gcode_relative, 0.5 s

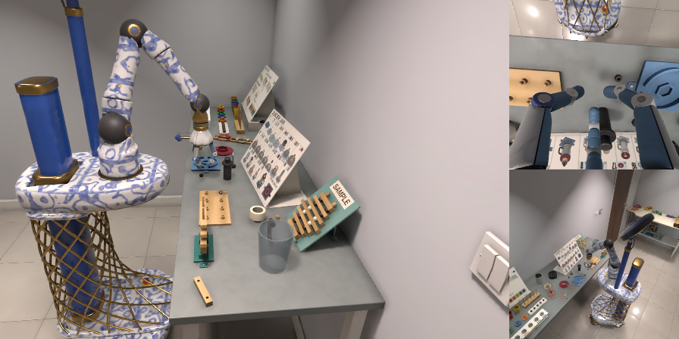R 363 82 93, 2 -2 -100, 44 90 -1, 34, tips 0 -26 147, 22 12 147, -22 13 146. Base. Camera 375 -1176 701, 15 88 -45, 99 -14 5

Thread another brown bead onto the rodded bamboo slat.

G91 G1 X-0.4 Y47.3 Z-33.9 A0.0 B1.7 C5.0 S34.2
